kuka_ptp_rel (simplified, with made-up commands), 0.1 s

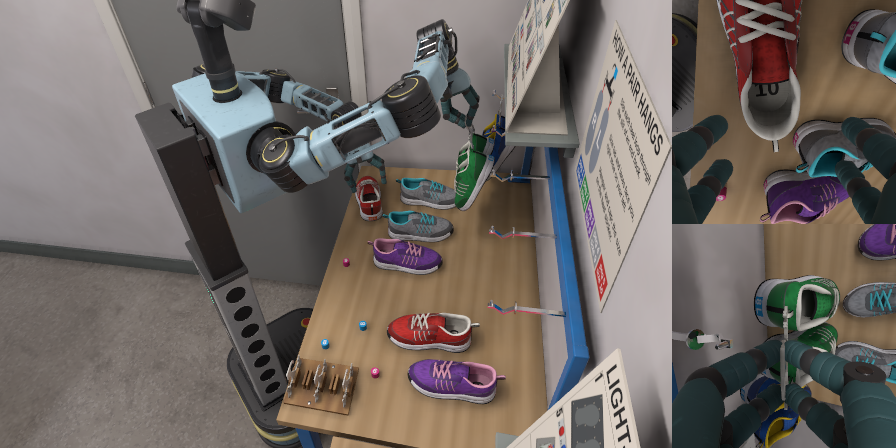R joints 116 33 -108 83 89 -95 -88, 573 -237 1163, 21 -34 -92, -64 66 -39, 0, tips 19 -7 131, 19 6 130, -19 6 131, -19 -6 130. L joints 62 27 -85 107 -118 73 49, 402 -15 915, 8 -26 -96, 85 -48 20, 79, tips 18 48 131, 19 -47 131, -19 -47 131, -19 48 131. Torso joints 774. Base. Camera -219 -1021 1835, 32 66 -67, 84 -53 -12

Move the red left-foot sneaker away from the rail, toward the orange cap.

R: PTP_REL {A1 -0.17, A2 -0.79, A3 -0.22, A4 -1.24, A5 0.15, A6 -0.77, A7 -0.35}
R: GRIP(0.4)
